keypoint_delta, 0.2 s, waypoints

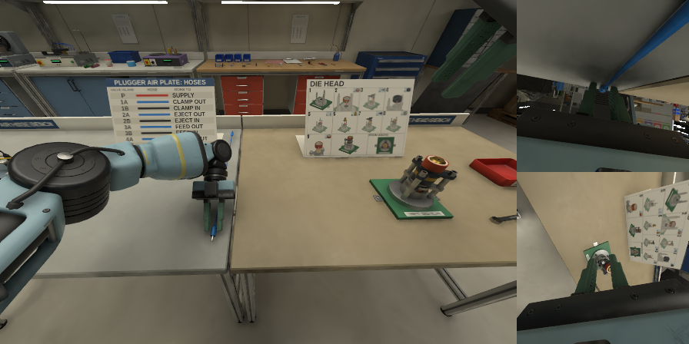R 271 60 268, 9 91 41, -2 -41 91, 23. L -120 412 255, 3 57 -82, 100 -1 3, 23. Base. Head -1 41. Camera 427, 0 65 76, 100 0 0

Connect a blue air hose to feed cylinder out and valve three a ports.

R500500501 L501502501475500499521500501 B500500500
